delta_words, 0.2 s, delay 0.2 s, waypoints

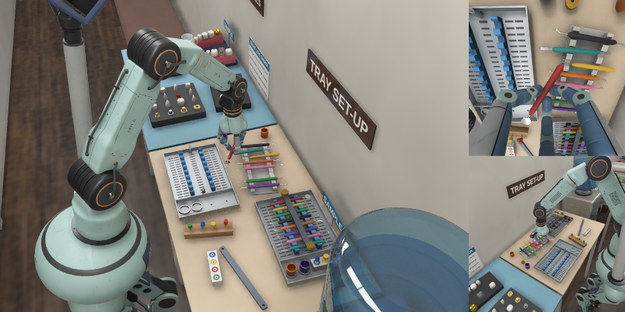R -22 1061 1207, 1 100 -1, 97 -2 -26, 12, tips 0 -16 147, 11 7 147, -11 7 147. Base. Camera 1168, -1 67 74, 100 2 0

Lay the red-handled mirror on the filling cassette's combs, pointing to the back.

R left 23 up 2 away 11 ccw 17 close 12t500507497i497496498m504495497 B500500500
